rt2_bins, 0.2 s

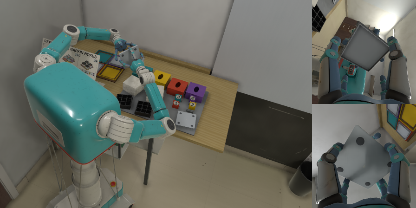R 494 114 1131, 35 94 0, -93 35 -15, 119, tips 0 -67 123, 66 0 124, 0 65 124, -64 0 124. L 511 173 1128, -35 -94 0, 84 -31 44, 126, tips 0 72 124, 73 0 123, 0 -73 123, -73 0 123. Base. Camera -425 -781 2023, 58 42 -70, 66 -75 9

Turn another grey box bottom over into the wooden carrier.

0 128 128 128 128 128 128 45 128 128 128 128 128 128 128 128 128 128 128 128 128 128 128 128 128 128 0 128 128 128 128 128 128 128 128 128 128 128 128 128 128 128
